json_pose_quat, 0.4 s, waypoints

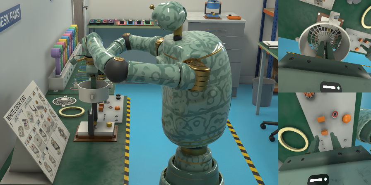R 423 -291 60, 0 0 -100, -99 16 0, 38. L 474 -14 219, 0 1 -100, -15 -99 -1, 7. Base. Camera 577 1683 807, -17 -93 -33, -98 17 1
{"right": {"position": [0.423, -0.291, 0.060], "rotation": [0.001, -0.647, 0.762, 0.001], "gripper": 0.038}, "left": {"position": [0.474, -0.014, 0.219], "rotation": [0.003, -0.997, 0.076, 0.000], "gripper": 0.007}, "base": [0.000, 0.000, 0.000]}

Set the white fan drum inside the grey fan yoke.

{"right": {"position": [0.423, -0.290, 0.060]}, "left": {"position": [0.479, -0.037, 0.172], "rotation": [-0.002, -0.997, 0.079, -0.003], "gripper": 0.000}}
